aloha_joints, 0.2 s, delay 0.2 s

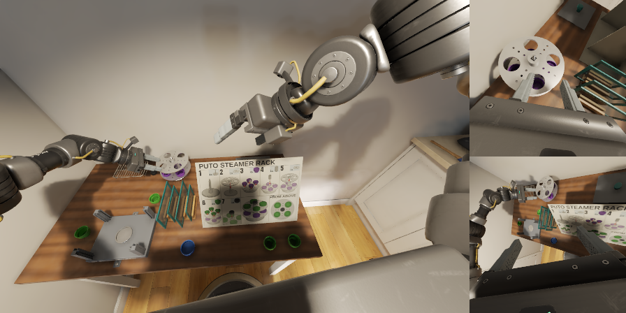R joints 123 34 -76 144 -68 6 22, 395 -79 1301, 39 50 -77, 27 -86 -42, 110. L joints 79 38 -104 60 -35 37 -131, 669 261 964, 17 -69 -70, -97 -24 0, 52. Torso joints 840. Base. Camera 129 -15 1536, 67 -12 -73, -18 -98 0
[1.387, 0.666, -1.820, 1.039, -0.608, 0.652, -2.278, 0.48, 2.153, 0.601, -1.330, 2.510, -1.181, 0.104, 0.385, 1.00, 0.840, 0.000, 0.000, 0.000]

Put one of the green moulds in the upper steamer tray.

[1.311, 0.892, -1.797, 1.377, -0.567, 0.459, -2.280, 0.62, 2.152, 0.602, -1.330, 2.509, -1.182, 0.104, 0.382, 1.00, 0.840, 0.000, 0.000, 0.000]
